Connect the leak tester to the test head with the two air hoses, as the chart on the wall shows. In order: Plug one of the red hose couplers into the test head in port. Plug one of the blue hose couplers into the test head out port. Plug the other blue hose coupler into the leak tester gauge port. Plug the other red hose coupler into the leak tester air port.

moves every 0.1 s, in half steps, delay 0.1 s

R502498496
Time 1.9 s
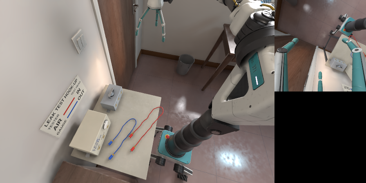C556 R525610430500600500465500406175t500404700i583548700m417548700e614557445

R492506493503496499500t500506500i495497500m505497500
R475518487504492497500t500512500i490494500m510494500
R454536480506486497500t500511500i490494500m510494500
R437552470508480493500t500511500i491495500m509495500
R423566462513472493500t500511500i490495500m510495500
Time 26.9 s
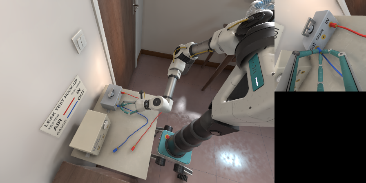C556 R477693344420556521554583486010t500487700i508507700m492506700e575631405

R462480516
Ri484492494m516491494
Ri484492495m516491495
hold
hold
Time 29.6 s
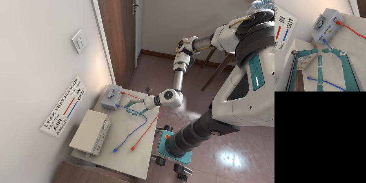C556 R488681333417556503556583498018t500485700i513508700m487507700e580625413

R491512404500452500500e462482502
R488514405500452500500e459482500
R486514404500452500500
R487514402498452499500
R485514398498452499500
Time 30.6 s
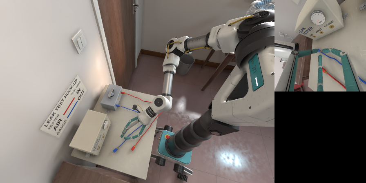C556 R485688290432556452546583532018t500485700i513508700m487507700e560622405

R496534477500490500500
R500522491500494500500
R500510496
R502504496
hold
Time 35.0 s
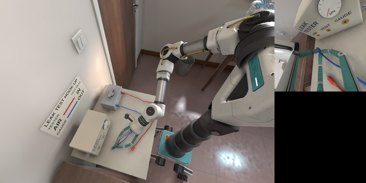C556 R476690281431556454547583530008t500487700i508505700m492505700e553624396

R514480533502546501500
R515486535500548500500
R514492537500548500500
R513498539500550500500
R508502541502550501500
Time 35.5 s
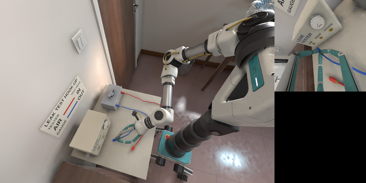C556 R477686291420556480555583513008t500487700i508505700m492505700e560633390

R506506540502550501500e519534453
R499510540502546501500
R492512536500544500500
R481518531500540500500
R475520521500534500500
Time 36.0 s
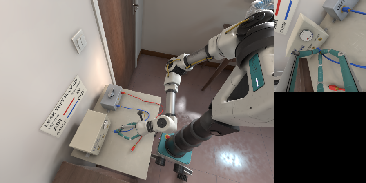C556 R477688300417556505556583496008t500487700i508505700m492505700e563638382

R472522514502526501500
R473520508502520501500
R479514505
R488508500
hold
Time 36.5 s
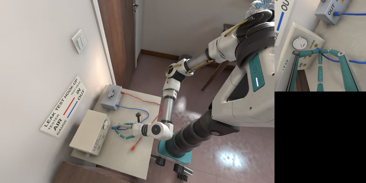C556 R472692305420556520554583486008t500487700i508505700m492505700e562641374

hold
hold
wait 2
R493500501
R485502503
R479502505
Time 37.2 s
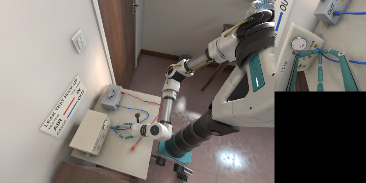C556 R471693305420556521554583486008t500487700i508505700m492505700e562641373

R477500504
R475496505
R471492507
R465486510
R459480516
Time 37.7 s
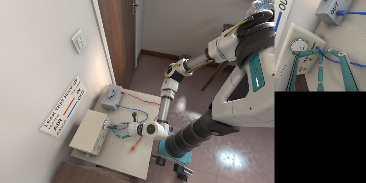C556 R467693306420556521554583486010t500487700i508507700m493507700e560640373

R462482516
hold
hold
hold
R482494508501502503500
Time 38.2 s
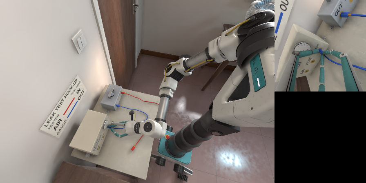C556 R464691307420557520555582486017t500487700i508514700m492514700e558638374

Ri490494497m510493497
hold
R488500505
R500506500
R510510494
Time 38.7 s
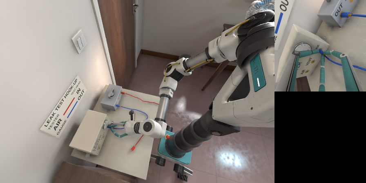C556 R464691307421557520556582485019t500487700i508515700m491516700e558638374

R516510491
R516508491i490496497m511496497
R514504492i490499497m510498497
Rm509500498
Ri490500497m509500498
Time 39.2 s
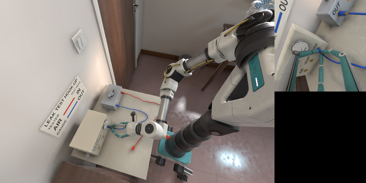C556 R465693307420556521554583486012t500487700i508509700m492509700e560640373

Ri490499497m509499497
Rm509499497
R507498495i503498499m497498499
R512488495t500497500i506499499m494499499
R515474492i506500499m493499499
R522462494500494500500i503501500m496501500
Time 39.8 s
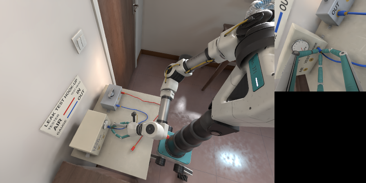C556 R467691306420556521554583486018t500485700i513507699m487507700e560640373

R530454491500490500500i500501500m500501500
R541454492500480500500
R549458490500474500500e510482562
R554464488502466501500
R559472489502460501500
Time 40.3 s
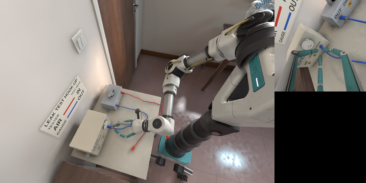C556 R475683304418556509556583493019t500484700i514508699m486508700e562637382

R562482486500456500500
R566492483500452500500
R564498483500450500500
R562504482500448500500
R558508481500448500500
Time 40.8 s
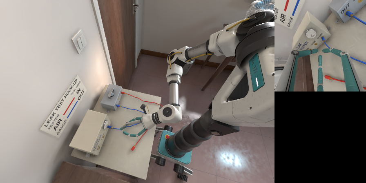C556 R486681300418556486555583510019t500484700i514508699m486508700e565632395

R558510481500448500500
R559514480500448500500
R557516479500448500500
R557520479500448500500
R555524478500450500500
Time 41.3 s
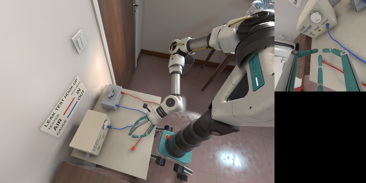C556 R498684295428556458548583529019t500484700i514508699m486508700e569624409

R553530479499456497500
R547534480499462497500
R535538485501470498500
R521540491500478500500
R512530495500486500500
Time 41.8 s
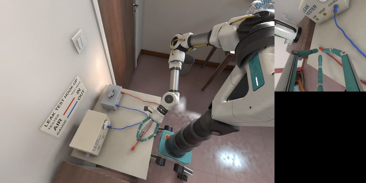C556 R508691290443556440539583541019t500484700i514508699m486508700e570619414

R505518498
hold
R499502497
hold
hold
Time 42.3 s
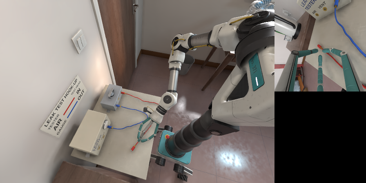C556 R509694290446556438537583542019t500484700i514508699m486508700e571619415

hold
R489506487500498500500t500503500i498499500m502499500
R477512479500494500500t500505499i496498499m505497499
R468518471500490500500t500511496i488493495m513493495
R465522467500490500500t500502499i498499499m502499499
R471524470500492500500t500496501i503502502m496502502
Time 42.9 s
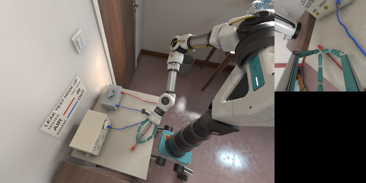C556 R506696287447556436536583543005t500491698i508505697m493504698e568620412

R476522473500494500500
R484520480
R490516485
R494512490
hold
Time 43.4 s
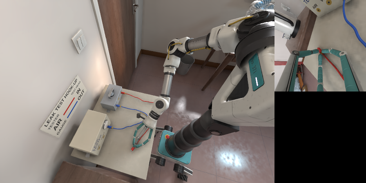C556 R502701283450556434534583544012t500487699i511506699m489506700e565623407

hold
R499500497
R501500498
hold
hold
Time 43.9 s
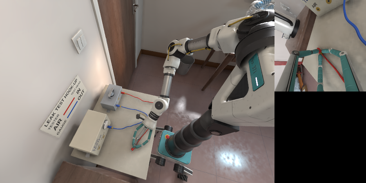C556 R501702282450556434534583544012t500487699i511506699m489506700e565624406

hold
Ri492495498m508496498
hold
Ri492495498m508495498
Ri490497498m511496497
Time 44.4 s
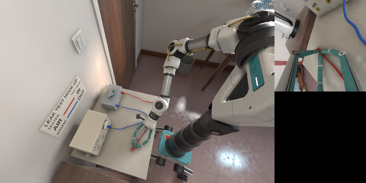C556 R501702282450556434534583544008t500487699i509503699m491504699e565624406

Ri489498497m513497496
Ri486500496m515498495
Ri484501495m515500495
Ri484501495m516501495
Ri484501495m516501495
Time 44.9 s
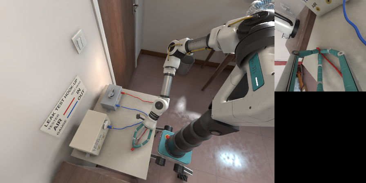C556 R501702282450556434534583544007t500487699i508503700m492503700e565624406

hold
hold
R501488498
R500474496
R500462496500506500500
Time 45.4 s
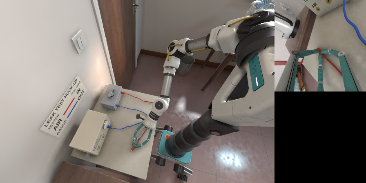C556 R501701282450556434534583544008t500487699i508505700m492505700e565623407

R498454495500512500500
R496452491500520500500
R491452488502526501500
R482456483502532501500
R472460480502538501500
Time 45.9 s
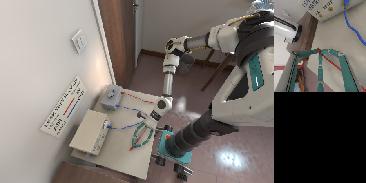C556 R500693282444556439538583541008t500487699i508505700m492505700e561621407

R465468476500542500500e483532448
R460476474500546500500
R458484473500546500500
R456490472500548500500
R456494472502550501500
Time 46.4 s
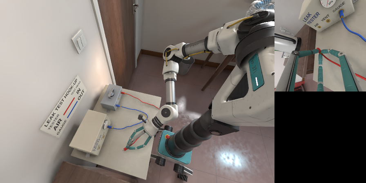C556 R491687278428556459549583527008t500487699i508505700m492505700e557629392

R454496471502550501500
R454500471502550501500
R452500471500550500500
R451504473500550500500
R448506474500548500500
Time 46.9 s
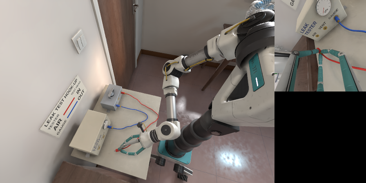C556 R482687275419556483555583511008t500487699i508505700m492505700e557637375

R446508478502546501500
R446510482502544501500
R449514486500540500500
R453518490500536500500
R458522498500528500500
